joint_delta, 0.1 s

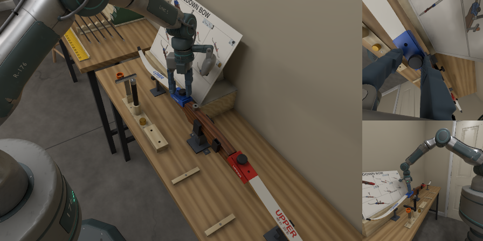R joints -34 51 79 -15 54 163, 593 316 169, 7 -20 -98, 86 -48 16, 45. Torso joints 258. Base. Camera 389 -381 843, 17 63 -76, 97 -23 3

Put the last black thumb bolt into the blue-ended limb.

R498507481506509214500 B500500500
